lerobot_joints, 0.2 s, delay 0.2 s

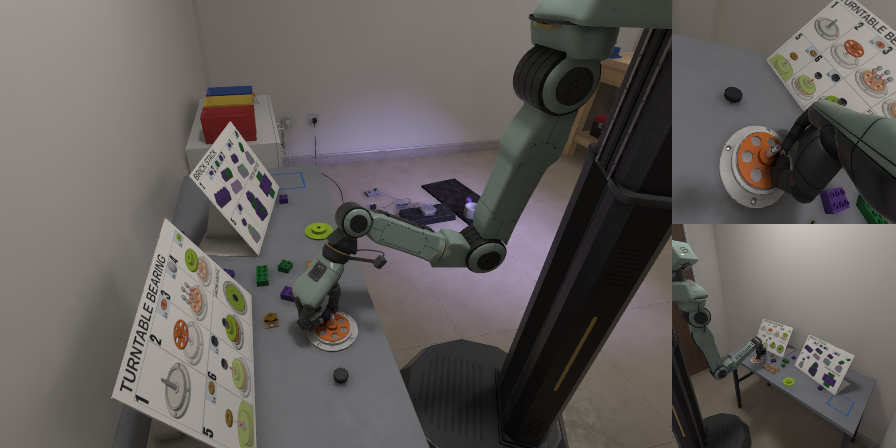R joints -24 3 113 20 -84 -30, 478 270 17, 0 0 -100, 53 85 0, 3, tips 22 39 129, 24 68 131, 8 53 78, -13 50 69. Torso joints 582. Base. Camera 268 847 716, 23 -79 -56, -96 -28 0
{"j1.pos": -23.9, "j2.pos": 2.9, "j3.pos": 112.9, "j4.pos": 20.0, "j5.pos": -84.3, "j6.pos": -30.4, "grip.pos": 2, "thumb_x.pos": 22.1, "thumb_y.pos": 38.6, "thumb_z.pos": 128.6, "index_x.pos": 24.5, "index_y.pos": 68.0, "index_z.pos": 131.0, "middle_x.pos": 8.3, "middle_y.pos": 53.0, "middle_z.pos": 78.2, "ring_x.pos": -13.4, "ring_y.pos": 50.5, "ring_z.pos": 68.7, "t1.pos": 582.2, "forward.pos": 0.0, "left.pos": 0.0, "turn_left.pos": 0.0}

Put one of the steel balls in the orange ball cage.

{"j1.pos": -23.9, "j2.pos": 2.8, "j3.pos": 112.7, "j4.pos": 20.0, "j5.pos": -83.8, "j6.pos": -30.6, "grip.pos": 4, "thumb_x.pos": 22.1, "thumb_y.pos": 37.6, "thumb_z.pos": 128.6, "index_x.pos": 24.5, "index_y.pos": 69.0, "index_z.pos": 131.0, "middle_x.pos": 8.3, "middle_y.pos": 53.0, "middle_z.pos": 78.2, "ring_x.pos": -13.4, "ring_y.pos": 50.5, "ring_z.pos": 68.6, "t1.pos": 582.2, "forward.pos": 0.0, "left.pos": 0.0, "turn_left.pos": 0.0}
